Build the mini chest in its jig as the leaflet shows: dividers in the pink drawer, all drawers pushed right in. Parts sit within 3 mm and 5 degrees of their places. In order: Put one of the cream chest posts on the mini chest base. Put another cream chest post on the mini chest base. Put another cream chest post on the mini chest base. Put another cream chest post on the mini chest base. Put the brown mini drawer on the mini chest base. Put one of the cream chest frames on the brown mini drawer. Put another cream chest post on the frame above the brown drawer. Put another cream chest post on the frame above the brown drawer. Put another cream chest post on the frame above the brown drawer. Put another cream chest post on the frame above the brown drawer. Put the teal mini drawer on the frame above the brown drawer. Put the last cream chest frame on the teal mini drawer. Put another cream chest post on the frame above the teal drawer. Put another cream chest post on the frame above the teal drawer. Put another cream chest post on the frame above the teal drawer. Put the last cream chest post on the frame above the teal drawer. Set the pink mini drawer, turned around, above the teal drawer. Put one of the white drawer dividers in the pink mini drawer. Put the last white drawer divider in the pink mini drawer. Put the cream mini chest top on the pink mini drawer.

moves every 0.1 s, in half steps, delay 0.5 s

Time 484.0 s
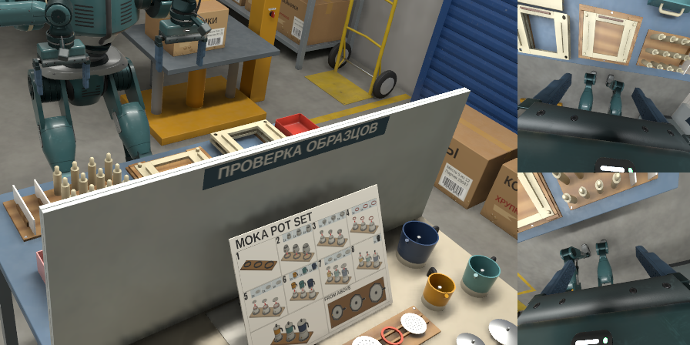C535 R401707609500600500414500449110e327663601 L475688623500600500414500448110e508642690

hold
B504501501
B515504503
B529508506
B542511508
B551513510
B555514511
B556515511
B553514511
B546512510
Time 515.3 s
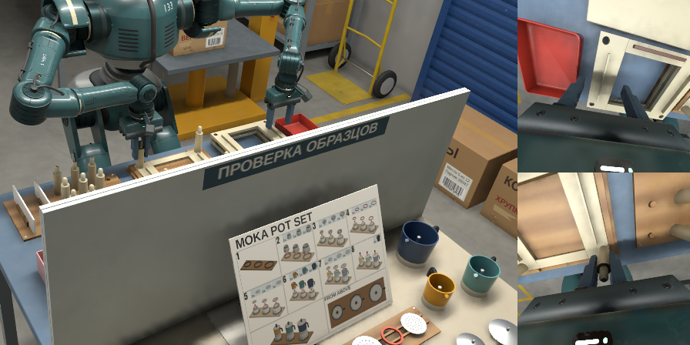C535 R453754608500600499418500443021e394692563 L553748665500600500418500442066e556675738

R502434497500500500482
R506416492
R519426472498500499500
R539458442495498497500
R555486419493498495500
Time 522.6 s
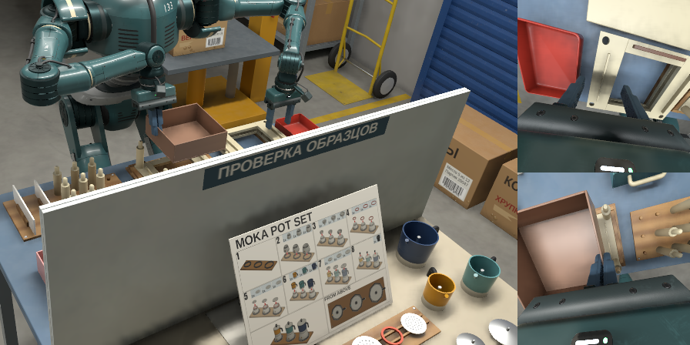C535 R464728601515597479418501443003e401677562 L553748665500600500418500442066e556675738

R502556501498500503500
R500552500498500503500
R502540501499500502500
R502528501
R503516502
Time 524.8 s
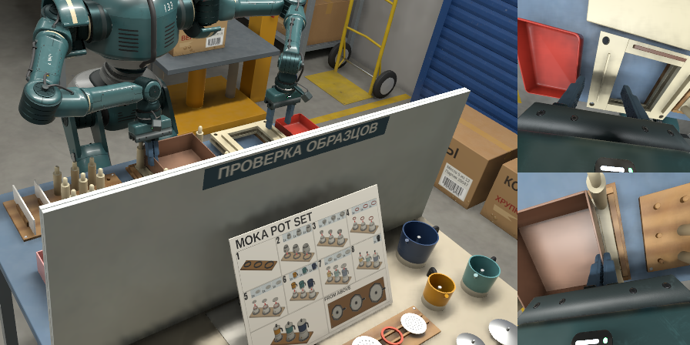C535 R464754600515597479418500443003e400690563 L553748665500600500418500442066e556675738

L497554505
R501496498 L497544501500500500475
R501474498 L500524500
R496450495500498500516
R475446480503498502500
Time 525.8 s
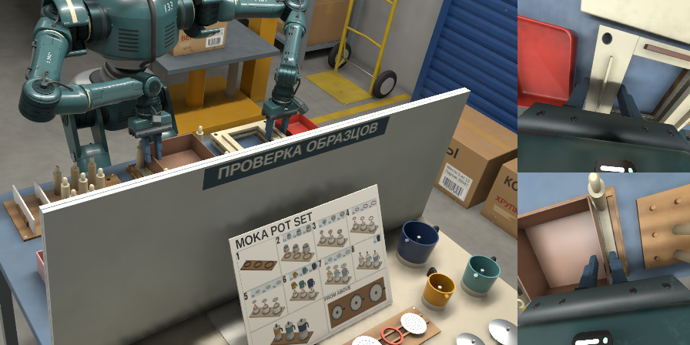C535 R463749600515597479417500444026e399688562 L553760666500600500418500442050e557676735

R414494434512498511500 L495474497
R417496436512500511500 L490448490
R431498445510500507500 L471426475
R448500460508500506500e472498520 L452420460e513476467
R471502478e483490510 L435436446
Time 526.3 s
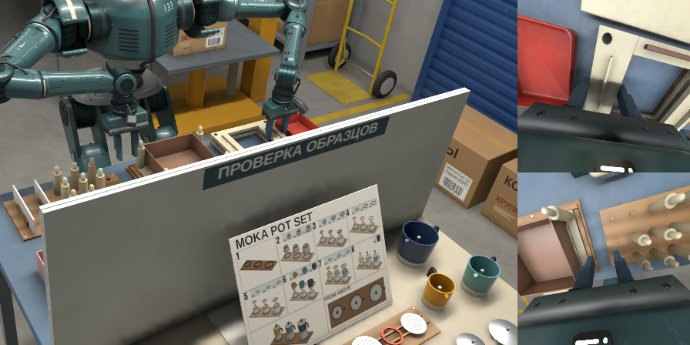C535 R445741586508599489418501443034e371680564 L553760666500600500418500442049e557676735

Re495492504 L426456438
L418476432
L415488430
L413492429
L414492427
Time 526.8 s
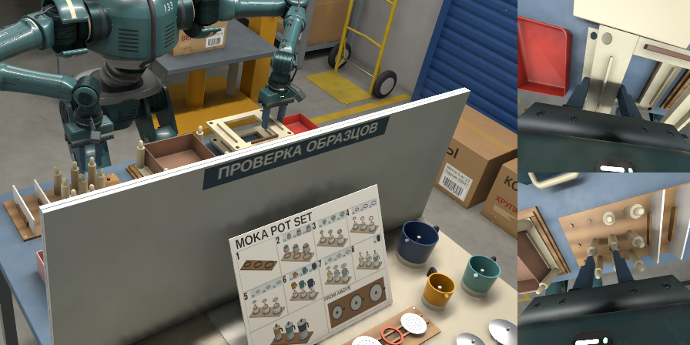C535 R426740571502600499418501443034e350677573 L548747662500600500418500442049e558673733

L414494427
L415494430
L428494442497502501500
L448494455
L473496476
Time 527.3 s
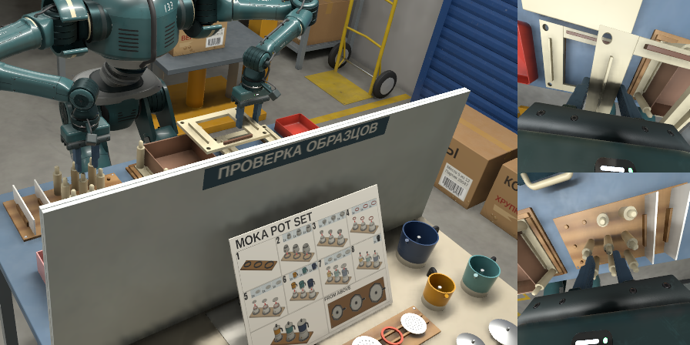C535 R424740569500600500418500443034e349676574 L525738642501600501418501442049e563666704

hold
hold
L501500498
hold
hold
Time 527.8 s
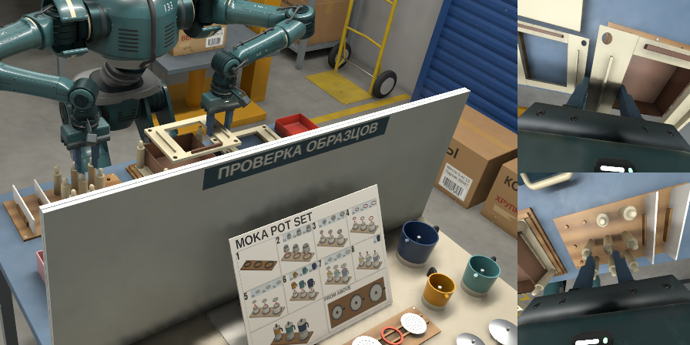C535 R424740569500600500418500443034e349676574 L505737625501600500418501443049e557665676

hold
L488502492501500503500
L480508484
L484510484
L491512492499498502500
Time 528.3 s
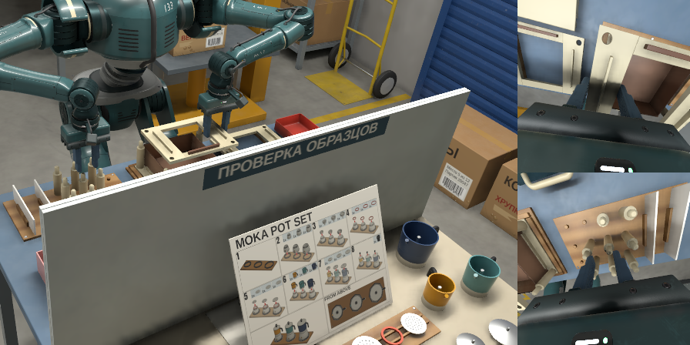C535 R424740569500600500418500443034e349676574 L504737624501600500418500443049e557665675

L497518498
L498522499e496504492
L500522500e498504496
L500522500
L502522501
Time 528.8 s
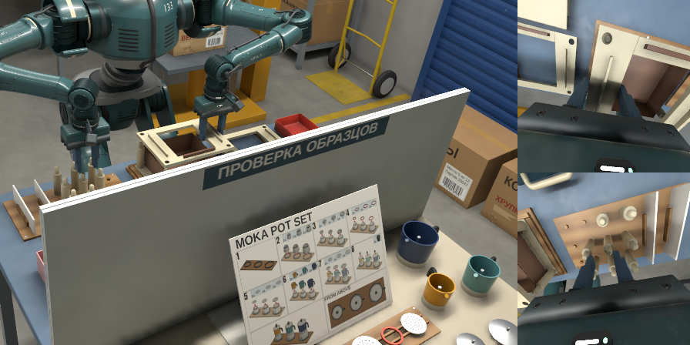C535 R424740569500600500418500443034e349676574 L501738621500600500418500442049e555666671

R500498500 L500520500
L500514500
hold
L500502500
hold
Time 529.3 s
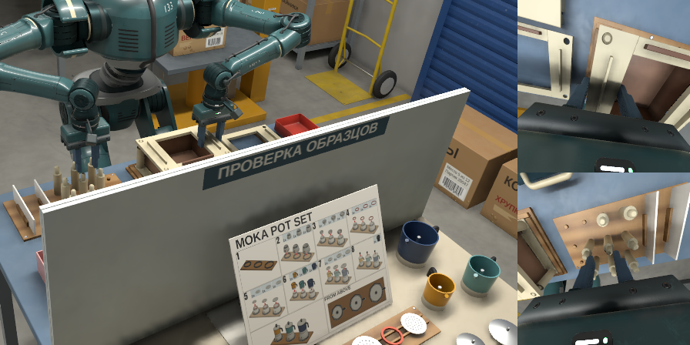C535 R424740569500600500418500443034e349676574 L501745621499600500419499442049e555669670

R503500502 L500502500500500500515
R518502510
R533508520
R536520522499498502500
R531534519 L500496500
R518552510 L502478501
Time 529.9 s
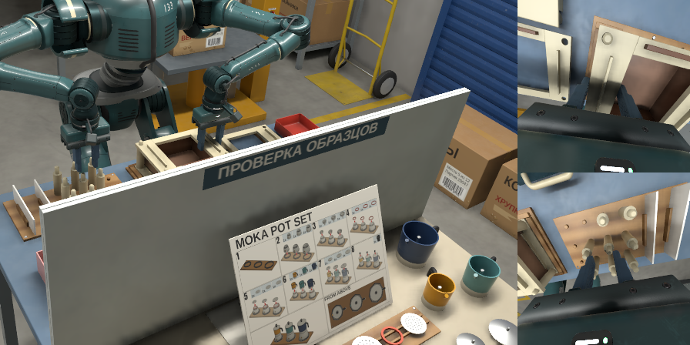C535 R424740569500600500418500443034e349676574 L501747621499600500418500442049e555670669

R505564503 L508460506
R499556502 L529460525
R500538500501500498479 L550472544
R500518500 L567492555
R500506500 L576508562e529500602
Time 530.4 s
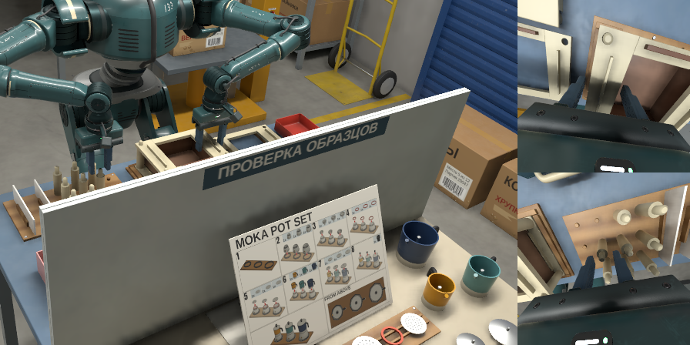C535 R431746574499600500418499442034e357678569 L501746621499600500418500442064e555670669

L578518563
L575524563
L575528563
R500498500 L576528562
R502478501 L574528562
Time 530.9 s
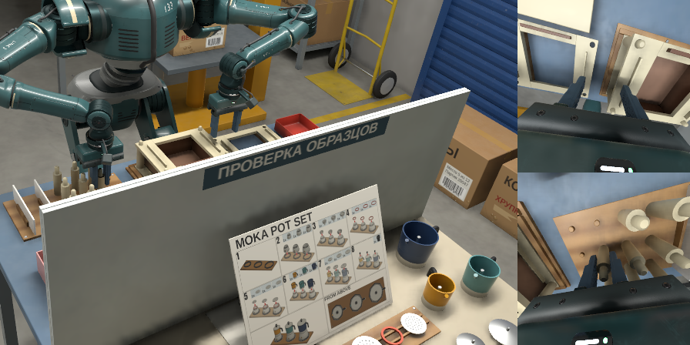C535 R431756574500600500418500442021e359683569 L513739631499600500418499442064e560667684

R508454503 L574526562
R528442509 L575526563
R551442518 L575526561
R571446527e576480470 L561522549
R581450531 L543516537
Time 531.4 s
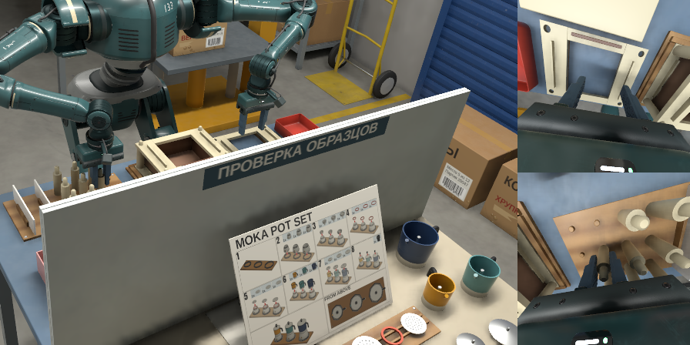C535 R431756574500600500418500442021e359683569 L534746649499600500418499442064e563671713

R582454532 L524508519
R584456533500500500500 L508502506
R585460531
R590466532
R593480534
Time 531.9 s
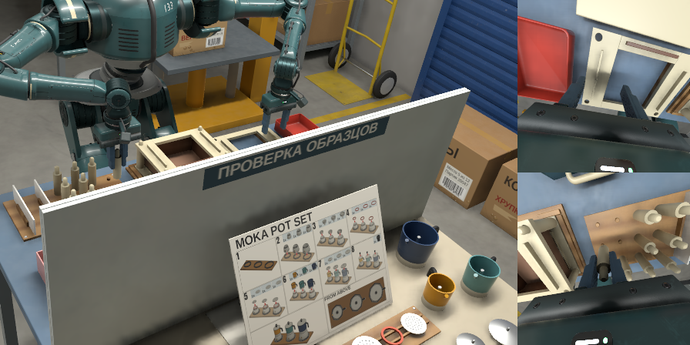C535 R444741579500600500418500442021e369679565 L552753665499600500418499442064e557675735

R594490535
R593496537
R593496537
R594496535
R596496534
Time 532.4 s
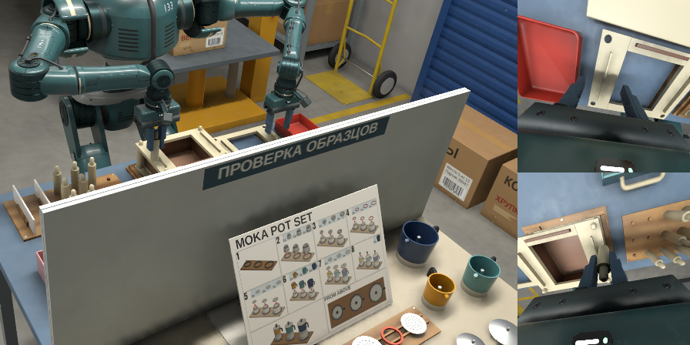C535 R468730588499600500418500442021e396675561 L553753666499600500418500442064e556675737

R596498534
R593498534
R577498529
R556498521
R529498510
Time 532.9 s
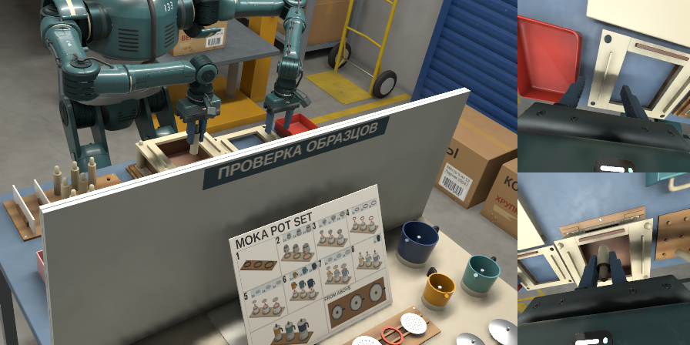C535 R494728599499600501418500442021e423674567 L553753666499600500418500442064e556675737

R509500501498502499500
hold
hold
hold
hold
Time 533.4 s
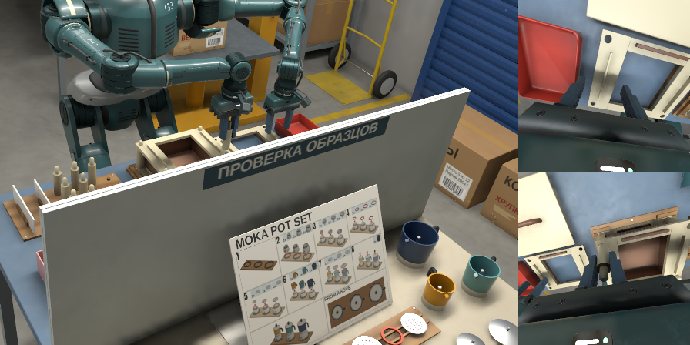C535 R514728607499600501418500442021e443674580 L553753666499600500419500442064e556675737

hold
R502504501500498500500
R503512499
R502520501
R502522501501500498500
R500524500
R498524499
R500514500
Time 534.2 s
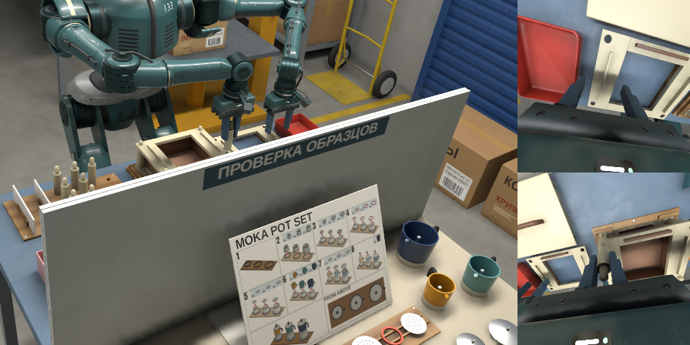C535 R514729607500600500418500442021e444674581 L553753666499600500419500442064e556675737

R500504500
hold
hold
R500504500500500500515
hold
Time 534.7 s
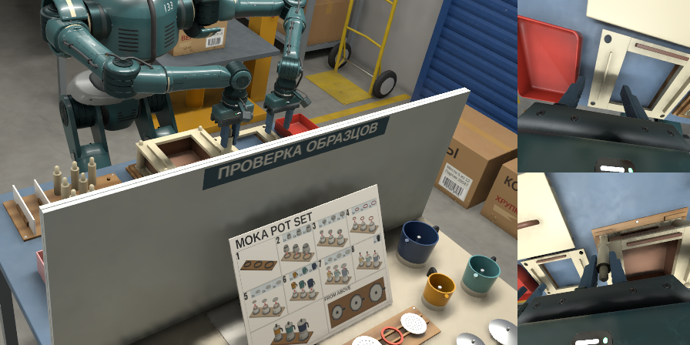C535 R514734607500600500418500442021e444677581 L553753666499600500419500442064e556675737

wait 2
R500486500
R500464500
R498438499
R494418498
R473426494500500500497
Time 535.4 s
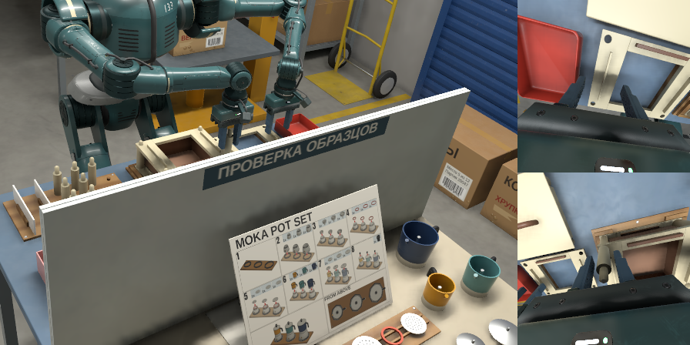C535 R514735607500600500418500442036e444678581 L553753666499600500419500442064e556675737

R442456485
R419488481
R405508479
R401522478
R401528478e409510460
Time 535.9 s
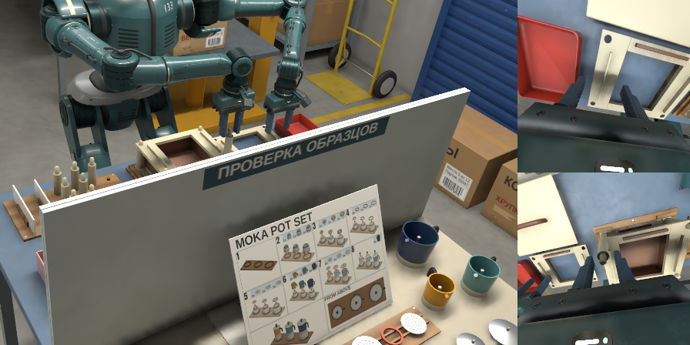C535 R514722607500600500418501442036e443671581 L553753666499600500419500442064e556675737

R401528478 Le502498501
R401528478501500503500
R401528478
R399530477
R401528478
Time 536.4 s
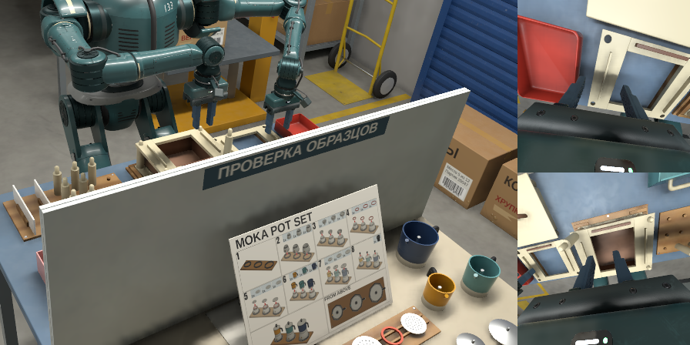C535 R495718602501600500418501442033e425670568 L553753666499600500418499442064e556675737

R401528478
R404528478
R404528478
R404526478
R404526478
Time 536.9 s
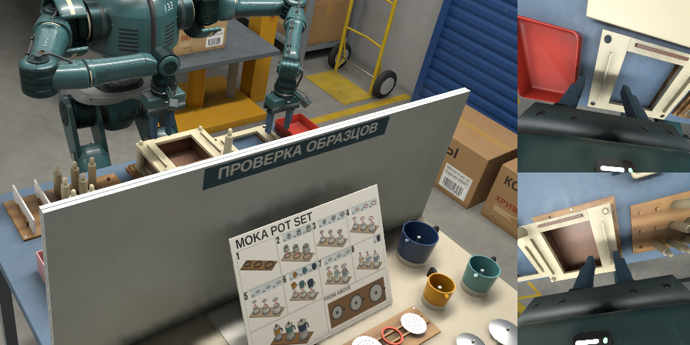C535 R465726595501600500418500442033e398673561 L553753666499600500418500442064e556675737

R416526481
R437526486
R462520491
R483510496
R496502499500500500500
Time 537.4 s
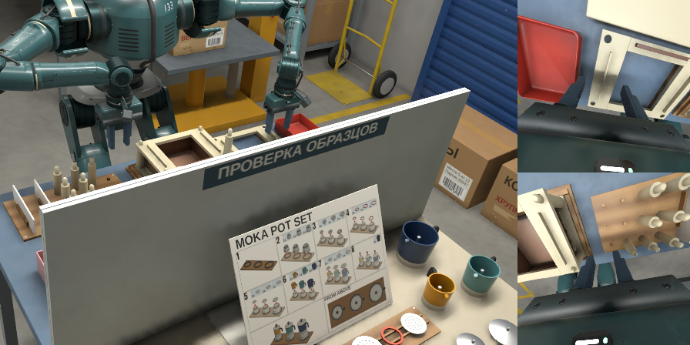C535 R439734589500600500418500442033e367677565 L553753666499600500419499442064e556675737

hold
hold
hold
hold
hold
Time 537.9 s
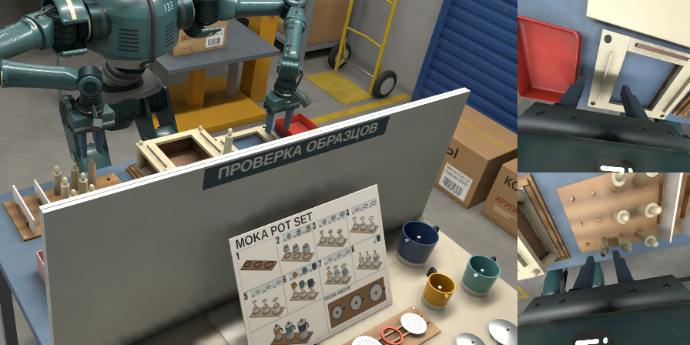C535 R424740585500600500418500442033e350678574 L553753666499600500419500442064e556675737

R501500498
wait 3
R502520501
R502542501
R502558501
R500564500
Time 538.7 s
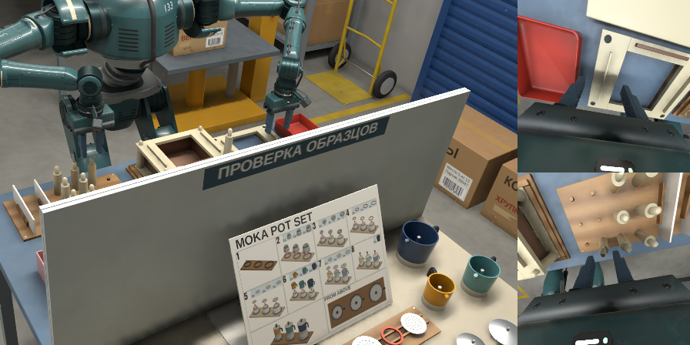C535 R424740585500600500418500442033e350678574 L553753666499600500419500442064e556675737

R499554502
R499538502
R500520500
hold
hold
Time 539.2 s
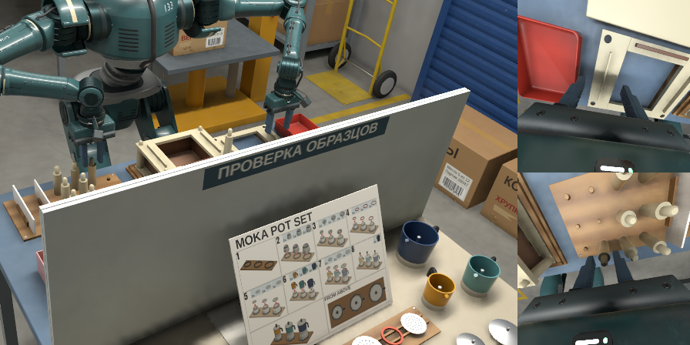C535 R424748585500600500418500442033e351681573 L553753666499600500418500442064e556675737

R500500500500500500480
hold
hold
hold
R500494500
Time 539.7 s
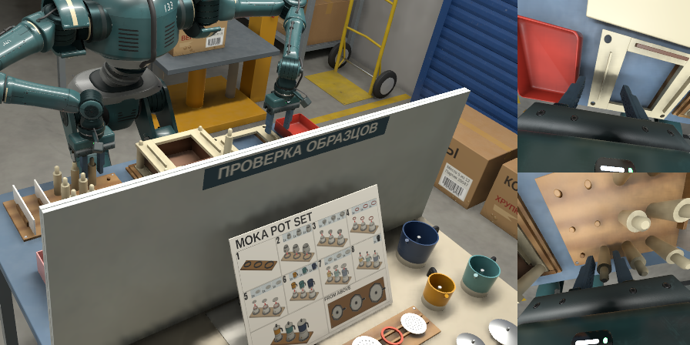C535 R424757585500600500418500442033e352684573 L553753666499600500419500442064e556675737

R503472502
R508450506e503480495
R529438522e531482480
R552436538e565486465
R568440549e591486455
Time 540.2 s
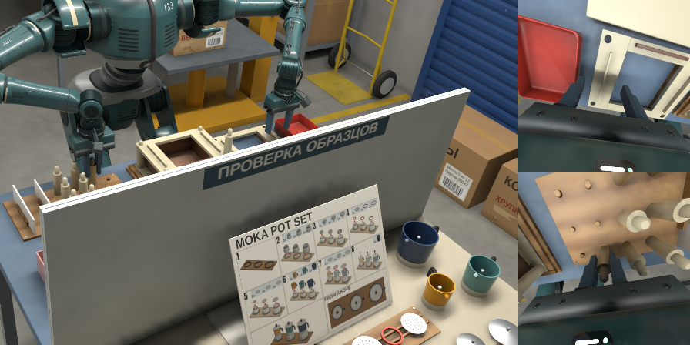C535 R424756585500600500418500442021e352684573 L553753666499600500419500442064e556675737

R575446553
R578450556
R580454560
R584466562
R588482562
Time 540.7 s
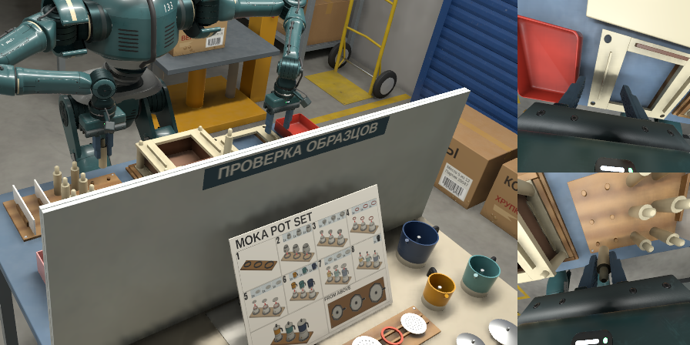C535 R432742591500600500418500442021e359680569 L553753666499600500419500442064e556675737

R590490564
R590494564e626494525
R590494564e619488535
R589496565e608492540
R589496565e602498550 Le501500503
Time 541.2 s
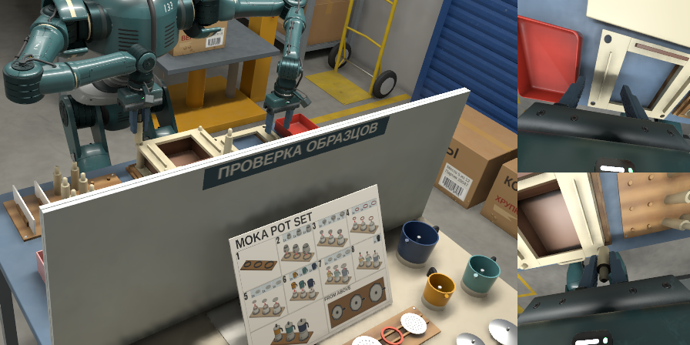C535 R454730608500600500418500442021e392677561 L553753666499600500419500442064e556675737

R588494562
R574496551
R555498537
R531500519
R511500505
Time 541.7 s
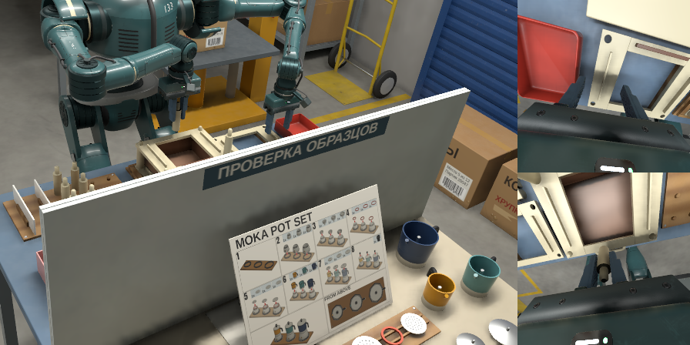C535 R479728626499600500418500442021e426675569 L553753666499600500419500442064e556675737

R501500498500502500500
hold
R500500500500500500500
hold
hold
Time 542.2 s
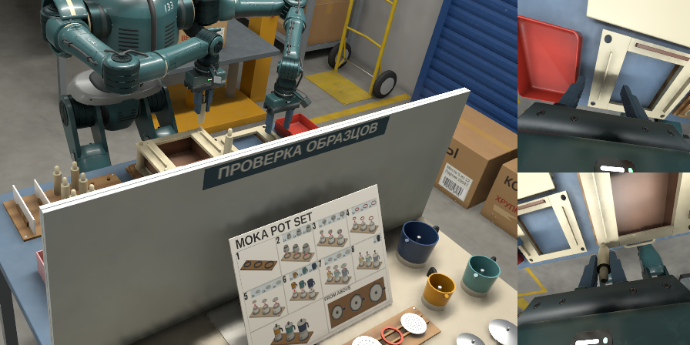C535 R494727637500600500418500442021e444674581 L553753666499600500419500442064e556675737

R501510498
R502518497499502502500
R501522498
R500524500
R500524500
R500522500
R500514500
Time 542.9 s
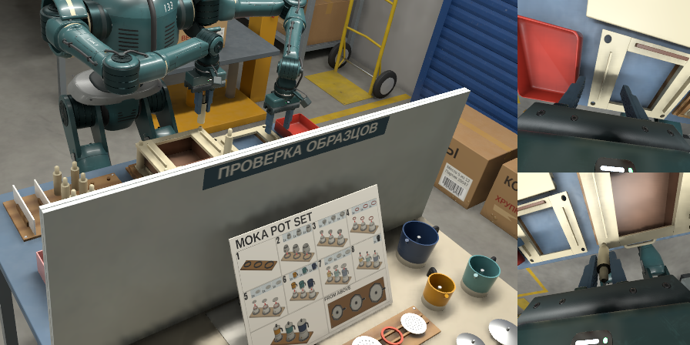C535 R494728637500600500418500443021e444675581 L553753666499600500418500442064e556675737

hold
hold
R500506500500500500515
hold
hold
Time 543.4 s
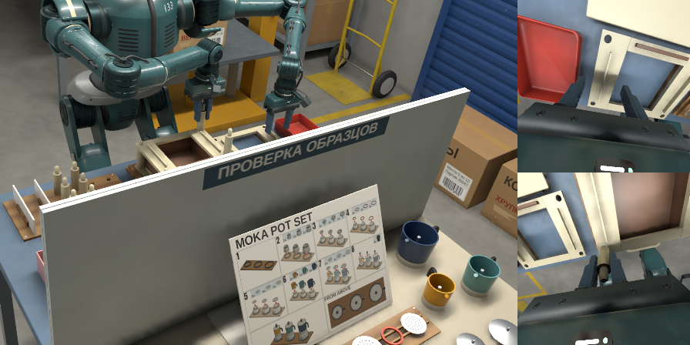C535 R494734637499600500418499443021e444678581 L553753666499600500419500442064e556675737

hold
R500484500
R500458500
R498432496
R494416491
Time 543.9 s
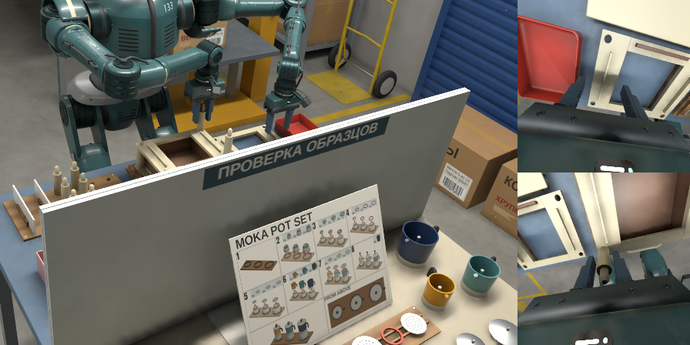C535 R494735637499600500418499443031e444678581 L553753666499600500419500442064e556675737

R478428473500500500497
R453462444
R438494424500500500497
R432514415
R432524415
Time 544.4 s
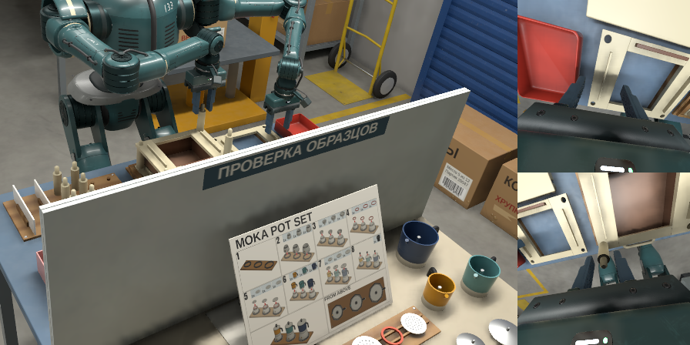C535 R494727636500600500417500444036e444674581 L553753666499600500418500442064e556675737

R431526417499498502500
R431526417
R432526415
R432526415
R431526417
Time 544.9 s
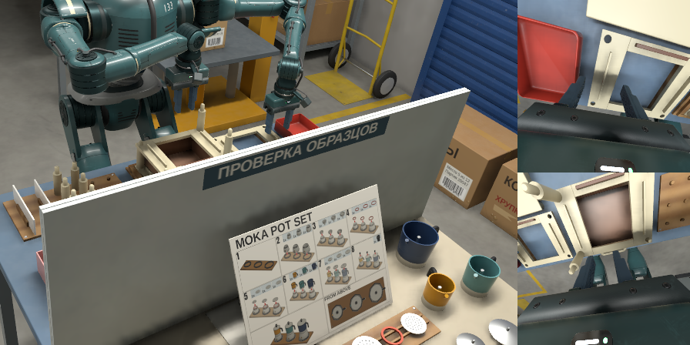C535 R479719618500600500417500443033e427671569 L553753666499600500418499442064e556675737

R431526417500500500500
R434526416
R434526416
R432526415
R432526415
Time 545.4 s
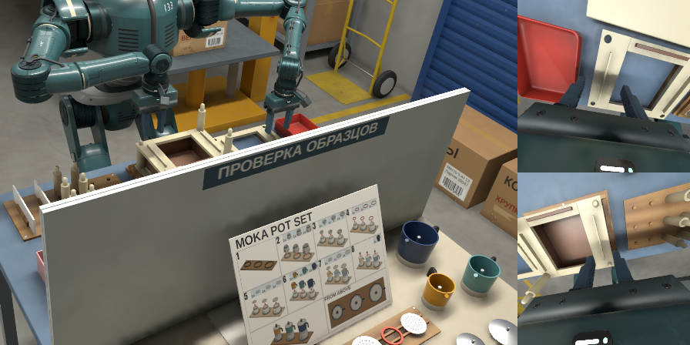C535 R463725597500600500418500443033e397676561 L553753666499600500419499442064e556675737

R432526415
R441526426
R455524442500498500500
R473518465
R487510487
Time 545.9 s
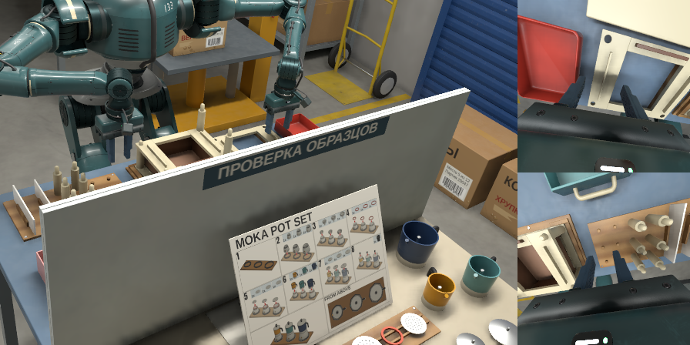C535 R442733571500600500418500443033e369679565 L553753666499600500419499442064e556675737

hold
hold
hold
hold
R502520501
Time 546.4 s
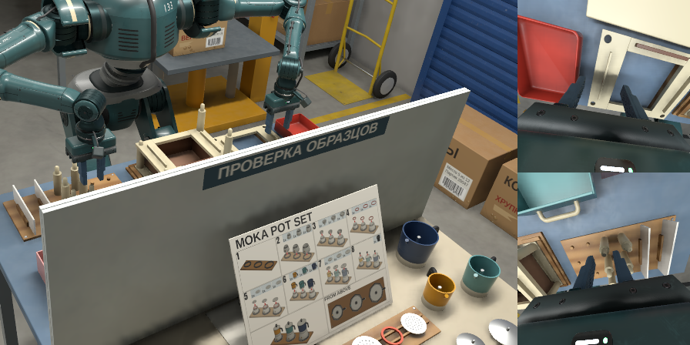C535 R430739555500600500419500442033e356680570 L553753666499600500419500442064e556675737

R502542504500502500500e504504498
R501558503
R499564502
R499556502
R500538500
R500518500
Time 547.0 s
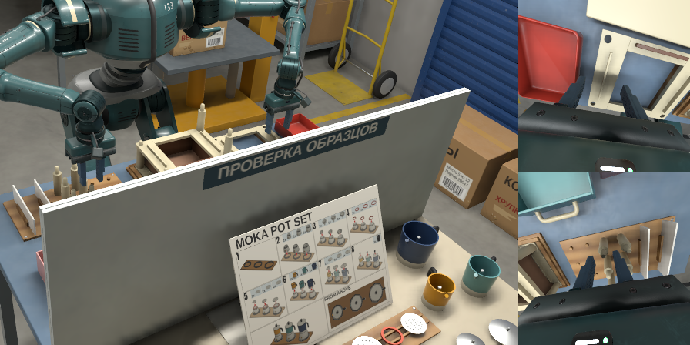C535 R430741556500600500419500442033e356681570 L553753666499600500419500442064e556675737

R500506500
hold
R500500500500500500480
hold
hold
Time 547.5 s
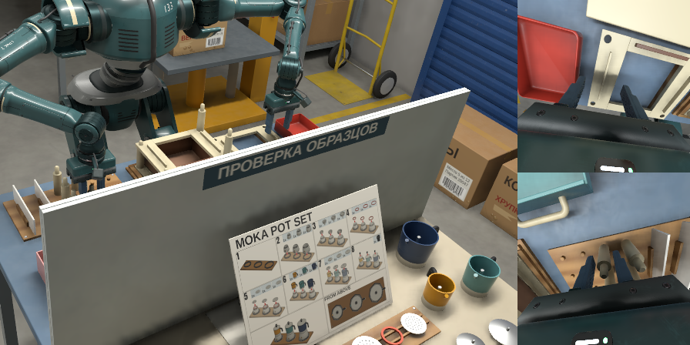C535 R430755556500600500418500443033e358684570 L553753666499600500418500442064e556675737

hold
R500496500
R503474502
R511450505
R535442516
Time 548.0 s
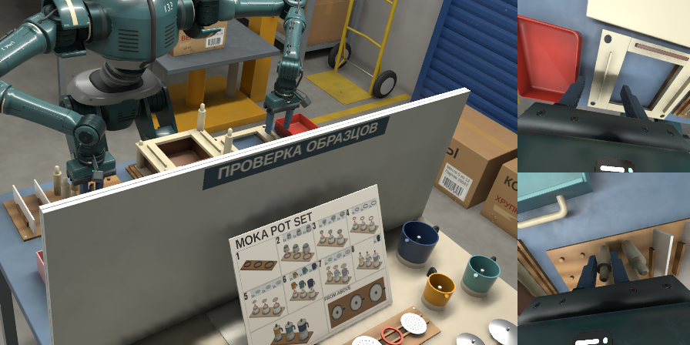C535 R430757556500600500418500443022e358684570 L553753666499600500419500442064e556675737

R562444530
R579452540
R589458544
R591460545500502500500
R590460545
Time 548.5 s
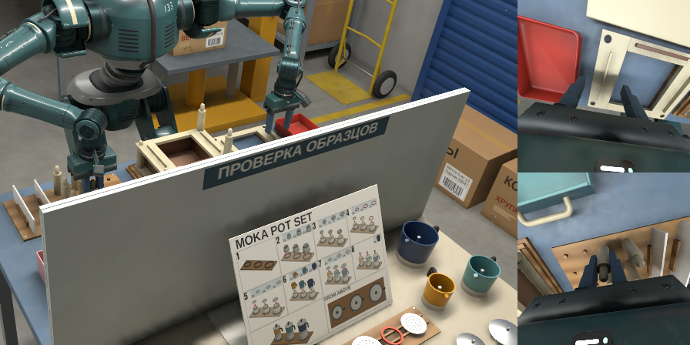C535 R431751557500600500418500443021e358683569 L553753666499600500419500442064e556675737

R591458545e597480486
R588460545500500500500
R573468538
R556476528
R531486514
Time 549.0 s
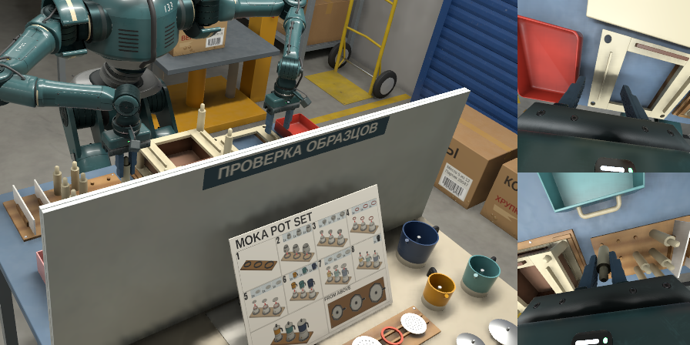C535 R452738567500600500418500443021e377682563 L553753666499600500419500442064e556675737

hold
R500500500
hold
hold
hold
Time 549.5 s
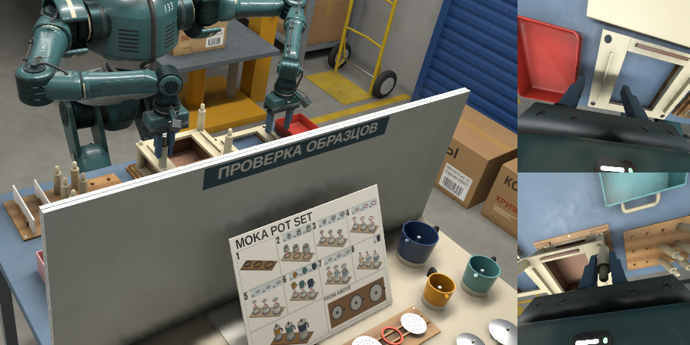C535 R472729578499600500417499444021e400677562 L554753666499600500419500442064e556675737

hold
R499508497
R499516497501500498500
R499520497
R500522500
R500524500
R500524500
